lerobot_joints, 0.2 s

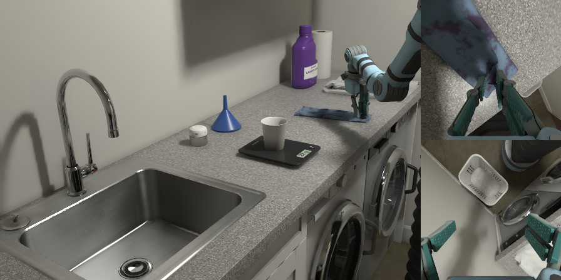R joints 68 21 46 9 -115 -16, 521 -387 217, 0 0 -100, 0 100 0, 120. L joints 28 5 83 17 -101 -163, 470 195 35, 16 -21 -97, 23 -94 24, 19. Torso joints 488. Camera -1048 954 580, 92 -12 -36, -14 -99 -5
{"right_j1.pos": 68.1, "right_j2.pos": 21.5, "right_j3.pos": 45.9, "right_j4.pos": 8.7, "right_j5.pos": -115.1, "right_j6.pos": -16.3, "right_grip.pos": 100, "left_j1.pos": 27.6, "left_j2.pos": 5.1, "left_j3.pos": 82.7, "left_j4.pos": 17.2, "left_j5.pos": -101.0, "left_j6.pos": -163.0, "left_grip.pos": 16, "t1.pos": 488.2}

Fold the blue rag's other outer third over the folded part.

{"right_j1.pos": 68.0, "right_j2.pos": 21.5, "right_j3.pos": 46.0, "right_j4.pos": 8.7, "right_j5.pos": -115.2, "right_j6.pos": -16.3, "right_grip.pos": 100, "left_j1.pos": 27.8, "left_j2.pos": 5.2, "left_j3.pos": 83.4, "left_j4.pos": 17.4, "left_j5.pos": -101.9, "left_j6.pos": -162.7, "left_grip.pos": 29, "t1.pos": 488.2}
